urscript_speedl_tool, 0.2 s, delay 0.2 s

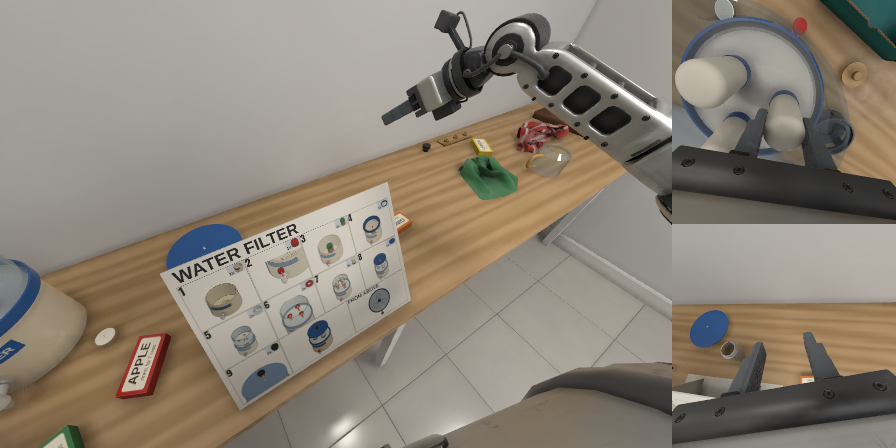R 122 213 506, -55 65 52, 69 0 73, 47. L -688 356 148, 0 100 0, -62 0 -78, 41. Base. Camera 577, 0 73 69, 100 0 0

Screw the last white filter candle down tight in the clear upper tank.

speedl(in_tool([0.000, 0.000, 0.000, 0.00, 0.00, 0.00]), a=5) # right
rq_move(147) # right
speedl(in_tool([0.000, 0.000, 0.000, 0.00, 0.00, 0.02]), a=5) # left
rq_move(126) # left
set_base([0.000, 0.000, 0.00])
